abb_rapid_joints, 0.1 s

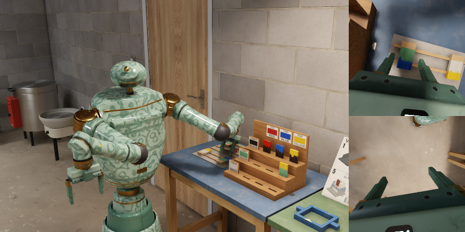R joints 79 -23 61 117 30 158 25, 407 -399 995, 0 0 -100, 0 100 0, 110. L joints 74 21 104 99 -24 -142 20, 192 550 841, 1 -42 -91, -100 -1 0, 63. Torso joints 291. Base. Camera 1594 -861 1663, -77 57 -29, 60 80 -3
T_ROB_R: MoveAbsJ [78.8,-23.3,60.8,116.5,30.4,157.7,25.3], vmax, fine, tool0;
T_ROB_R: g_MoveTo 110.0;
T_ROB_L: MoveAbsJ [73.9,21.5,104.2,99.2,-24.3,-142.4,20.3], vmax, fine, tool0;
T_ROB_L: g_MoveTo 63.0;
Set_torso [290.8];
Set_base [0.0,0.0,0.0];

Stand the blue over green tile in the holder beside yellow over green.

T_ROB_L: MoveAbsJ [71.6,20.0,106.4,98.7,-23.0,-140.0,19.6], vmax, fine, tool0;
